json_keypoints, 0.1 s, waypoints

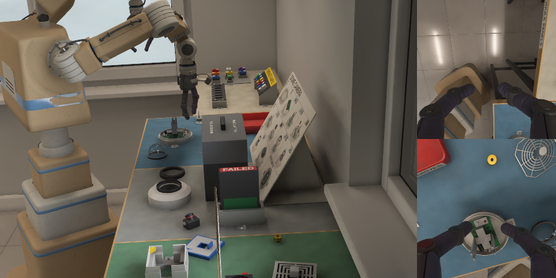R 438 -230 868, -1 1 -100, -78 -62 0, 39, tips 0 -28 146, 0 28 147. L 485 301 1005, 0 0 -100, 88 -48 0, 32, tips 0 24 146, 0 -24 147. Base. Camera -421 -1974 1526, 44 82 -36, 87 -49 -6
{"right": {"points": [438.8, -231.3, 988.4, 460.9, -212.0, 868.4, 414.9, -248.6, 868.4], "thumb": [0.0, -27.6, 146.0], "index": [0.0, 27.8, 146.6]}, "left": {"points": [485.3, 300.9, 1124.7, 508.2, 288.7, 1004.8, 462.7, 313.4, 1004.7], "thumb": [0.0, 24.3, 146.0], "index": [0.0, -24.1, 146.6]}, "base": [0.0, 0.0, 0.000]}

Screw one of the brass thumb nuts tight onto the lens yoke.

{"right": {"points": [484.4, -290.7, 968.4, 505.5, -285.8, 848.4, 463.1, -295.4, 848.4], "thumb": [0.0, -22.4, 144.9], "index": [0.0, 20.6, 145.0]}, "left": {"points": [484.8, 300.9, 1123.9, 508.1, 288.5, 1003.8, 461.7, 313.7, 1003.9], "thumb": [0.0, 25.0, 146.1], "index": [0.0, -24.3, 146.8]}, "base": [0.0, 0.7, 0.001]}
